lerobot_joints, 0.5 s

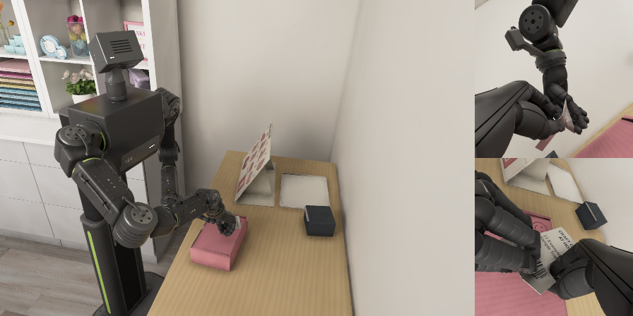R joints 64 17 -99 97 48 -52 32, 415 72 119, -8 -13 -99, 50 85 -15, 0, tips 12 36 104, 19 43 105, 3 41 105, -11 42 102, -23 44 92. L joints -19 21 -48 106 -108 -57 110, 366 82 141, 87 4 -50, -50 -2 -87, 0, tips 13 -35 105, 17 -46 105, 3 -43 105, -10 -39 101, -23 -41 92. Torso joints 860. Base. Camera 870 -750 979, -38 78 -50, 89 46 3
{"right_j1.pos": 64.4, "right_j2.pos": 17.2, "right_j3.pos": -99.4, "right_j4.pos": 97.4, "right_j5.pos": 47.8, "right_j6.pos": -52.1, "right_j7.pos": 32.2, "right_grip.pos": 0, "right_thumb_x.pos": 12.0, "right_thumb_y.pos": 35.5, "right_thumb_z.pos": 103.8, "right_index_x.pos": 18.7, "right_index_y.pos": 42.6, "right_index_z.pos": 105.5, "right_middle_x.pos": 3.1, "right_middle_y.pos": 41.1, "right_middle_z.pos": 105.2, "right_ring_x.pos": -11.0, "right_ring_y.pos": 42.1, "right_ring_z.pos": 102.3, "right_little_x.pos": -22.7, "right_little_y.pos": 43.9, "right_little_z.pos": 92.2, "left_j1.pos": -19.5, "left_j2.pos": 21.4, "left_j3.pos": -47.8, "left_j4.pos": 106.1, "left_j5.pos": -108.3, "left_j6.pos": -57.4, "left_j7.pos": 109.8, "left_grip.pos": 0, "left_thumb_x.pos": 13.5, "left_thumb_y.pos": -35.3, "left_thumb_z.pos": 104.5, "left_index_x.pos": 16.8, "left_index_y.pos": -46.3, "left_index_z.pos": 104.9, "left_middle_x.pos": 3.5, "left_middle_y.pos": -43.1, "left_middle_z.pos": 104.9, "left_ring_x.pos": -10.1, "left_ring_y.pos": -39.0, "left_ring_z.pos": 101.0, "left_little_x.pos": -22.8, "left_little_y.pos": -40.5, "left_little_z.pos": 92.1, "t1.pos": 860.2, "forward.pos": 0.0, "left.pos": 0.0, "turn_left.pos": 0.0}

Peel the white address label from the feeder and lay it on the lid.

{"right_j1.pos": 60.2, "right_j2.pos": 12.5, "right_j3.pos": -100.7, "right_j4.pos": 89.8, "right_j5.pos": 44.3, "right_j6.pos": -48.7, "right_j7.pos": 32.2, "right_grip.pos": 0, "right_thumb_x.pos": 15.9, "right_thumb_y.pos": 60.5, "right_thumb_z.pos": 91.3, "right_index_x.pos": 16.2, "right_index_y.pos": 27.4, "right_index_z.pos": 98.3, "right_middle_x.pos": 4.1, "right_middle_y.pos": 34.9, "right_middle_z.pos": 101.2, "right_ring_x.pos": -9.9, "right_ring_y.pos": 42.1, "right_ring_z.pos": 102.3, "right_little_x.pos": -22.7, "right_little_y.pos": 43.8, "right_little_z.pos": 91.2, "left_j1.pos": -18.7, "left_j2.pos": 20.0, "left_j3.pos": -51.1, "left_j4.pos": 95.8, "left_j5.pos": -113.1, "left_j6.pos": -63.0, "left_j7.pos": 118.0, "left_grip.pos": 0, "left_thumb_x.pos": 14.6, "left_thumb_y.pos": -48.0, "left_thumb_z.pos": 99.7, "left_index_x.pos": 16.7, "left_index_y.pos": -39.9, "left_index_z.pos": 103.1, "left_middle_x.pos": 3.4, "left_middle_y.pos": -38.8, "left_middle_z.pos": 103.7, "left_ring_x.pos": -10.1, "left_ring_y.pos": -40.0, "left_ring_z.pos": 101.9, "left_little_x.pos": -22.9, "left_little_y.pos": -40.4, "left_little_z.pos": 92.0, "t1.pos": 860.9, "forward.pos": 0.0, "left.pos": -0.1, "turn_left.pos": 0.0}
